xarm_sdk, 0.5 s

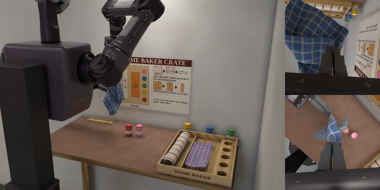R 483 -29 445, 14 18 -97, 78 -63 0, 3. L 524 45 261, 6 -94 -34, 100 6 0, 2. Base. Camera -761 -744 672, 88 39 -28, 41 -91 0
right.set_servo_cartesian([482.9, -29.2, 445.4, -179.9, -13.0, 51.2])
right.set_gripper_position(19)
left.set_servo_cartesian([523.7, 44.6, 261.3, -179.9, 69.9, 93.7])
left.set_gripper_position(15)
base.move(0.0, 0.0, 0.0)

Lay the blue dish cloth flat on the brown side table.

right.set_servo_cartesian([476.6, -24.6, 435.8, -180.4, -10.4, 58.8])
right.set_gripper_position(25)
left.set_servo_cartesian([508.9, 97.1, 277.9, -179.8, 54.8, 93.7])
left.set_gripper_position(23)
base.move(0.0, -0.1, 0.0)
